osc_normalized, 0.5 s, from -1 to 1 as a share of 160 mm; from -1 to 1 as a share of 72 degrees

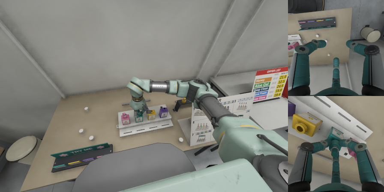R 466 -55 954, 1 0 -100, -1 100 0, 24, tips 0 -22 146, 15 8 146, -18 10 146. L 335 461 1223, -1 0 -100, -42 91 0, 58, tips 0 37 147, 32 -18 146, -33 -18 147. Base. Head -12 48. Camera 103 -13 1520, 66 -14 -74, -21 -98 0

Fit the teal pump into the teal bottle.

[0.001, 0.003, 0.004, 0.000, 0.000, -0.002, 0.57, 0.006, -0.111, 0.036, 0.097, 0.061, 0.042, -0.105, 0.082, 0.049, 0.000, 0.000, 0.000, 0.000, 0.000, 0.000, 0.18, 0.000, 0.000, 0.000, 0.000, 0.000, 0.000, 0.000, 0.000, 0.000, 0.000, 0.000, 0.000, 0.000, 0.000]
